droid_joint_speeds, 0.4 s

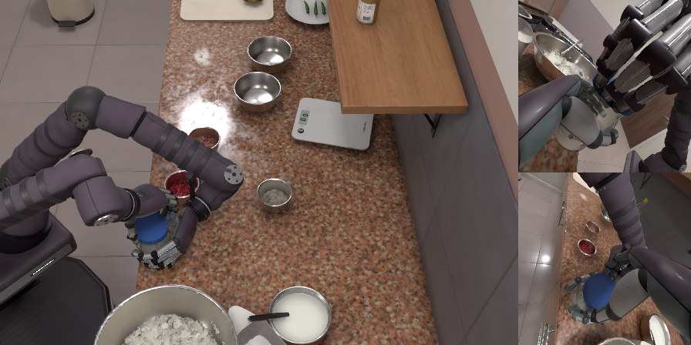R joints -33 55 47 45 -23 79 -39, 494 286 173, 1 1 -100, -23 97 1, 69, tips 15 0 140, 21 83 140, 4 86 140, -13 81 136, -27 82 121. L joints 12 25 -21 84 65 105 -37, 476 256 110, -51 -84 -15, -85 52 -3, 37, tips 14 -12 139, 20 -71 139, 4 -57 141, -12 -67 135, -28 -81 120. Torso joints 371. Camera 1201 -95 1302, -44 45 -78, 72 70 1

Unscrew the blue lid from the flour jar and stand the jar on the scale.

[0.00, 0.01, 0.01, -0.03, 0.00, 0.03, -0.03, 0.53, 0.000, 0.000, 0.000, 0.000, 0.000, 0.000, 0.000, 0.000, 0.000, 0.000, 0.000, 0.000, 0.000, 0.000, 0.000, 0.00, 0.00, 0.00, -0.01, -0.01, 0.01, 0.00, 0.84, 0.010, -0.022, -0.009, 0.000, 0.021, -0.006, 0.002, 0.024, -0.008, -0.001, -0.003, 0.003, 0.000, -0.001, 0.003, 0.000]
